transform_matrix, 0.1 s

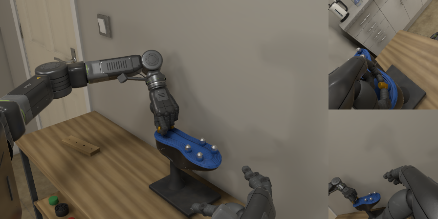R 463 -98 356, -21 95 -22, 93 27 25, 96, tips 15 -12 123, 21 106 124, 4 106 125, -13 107 122, -28 104 102. L 465 418 205, 0 -1 -100, -9 100 -1, 4, tips 18 -33 106, 18 -60 107, 7 -44 63, -10 -42 56, -22 -42 51. Base. Camera 246 -622 785, 20 88 -43, 97 -24 -6
right matrix: -0.295 0.932 -0.212 0.463 0.154 0.265 0.952 -0.098 0.943 0.248 -0.221 0.356; gripper: 0.096; thumb: 0.015 -0.012 0.123; index: 0.021 0.106 0.124; middle: 0.004 0.106 0.125; ring: -0.013 0.107 0.122; little: -0.028 0.104 0.102
left matrix: -0.996 -0.094 -0.002 0.465 -0.094 0.995 -0.009 0.418 0.002 -0.009 -1.000 0.205; gripper: 0.004; thumb: 0.018 -0.033 0.106; index: 0.018 -0.060 0.107; middle: 0.007 -0.044 0.063; ring: -0.010 -0.042 0.056; little: -0.022 -0.042 0.051
base: 0.000 0.000 0.000

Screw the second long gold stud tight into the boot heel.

right matrix: -0.296 0.931 -0.212 0.463 0.153 0.265 0.952 -0.098 0.943 0.249 -0.221 0.356
left matrix: -0.995 -0.103 0.002 0.465 -0.103 0.995 -0.003 0.418 -0.002 -0.003 -1.000 0.204; gripper: 0.002; thumb: 0.018 -0.034 0.106; index: 0.018 -0.059 0.107; middle: 0.007 -0.045 0.063; little: -0.021 -0.041 0.051
